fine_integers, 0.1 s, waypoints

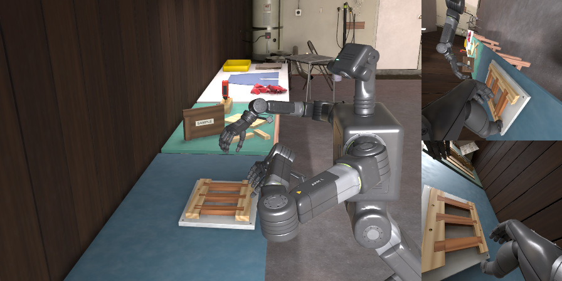R 470 -356 177, 26 8 -96, 64 73 23, 51, tips 15 13 124, 21 80 125, 4 80 125, -12 81 122, -28 83 110. L 351 16 170, 57 -4 -82, 11 99 2, 52, tips 15 -14 124, 21 -80 126, 4 -81 125, -13 -81 121, -27 -82 110. Base. Camera 276 1369 842, 15 -93 -34, -99 -15 -4
47009,-35609,17715,10484,27223,2412,5138,1505,1348,12413,2053,7951,12528,401,8020,12533,-1200,8082,12184,-2755,8268,10960,35134,1554,17045,1448,25324,-114,5195,1513,-1370,12405,2078,-8046,12558,421,-8084,12502,-1286,-8051,12127,-2728,-8237,10957,0,0,0

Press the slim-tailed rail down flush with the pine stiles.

47611,-32878,16413,10484,27218,2404,5151,1514,1312,12447,2050,7961,12527,408,7939,12529,-1196,8078,12187,-2756,8202,10959,36224,72,14782,1454,25326,-115,5202,1491,-1334,12409,2157,-8037,12523,374,-8148,12497,-1283,-8067,12129,-2717,-8237,10958,-16,14,1
